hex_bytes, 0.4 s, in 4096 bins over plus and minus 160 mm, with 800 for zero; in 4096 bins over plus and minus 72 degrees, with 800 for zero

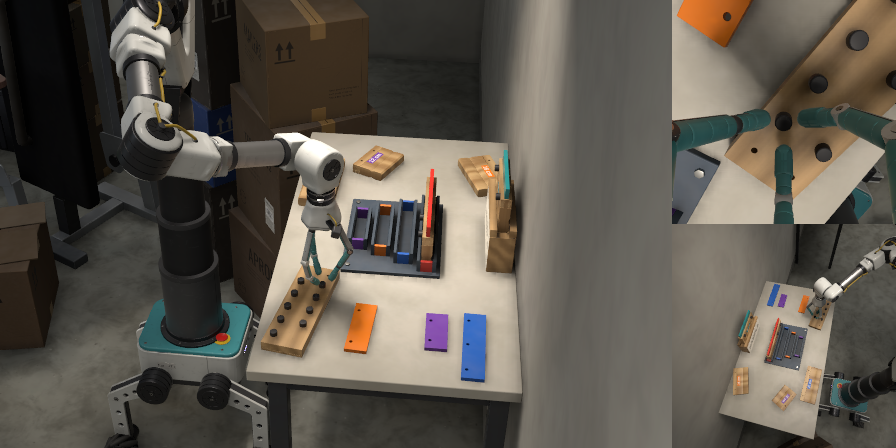R -30 1323 1709, 0 100 0, -99 0 11, 26, tips 0 -19 200, 17 10 200, -17 10 199. Base. Camera 1381, 0 57 82, 100 0 0

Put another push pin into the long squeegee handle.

8047FE8C67F9807800D97800800800800800800800800800800800800
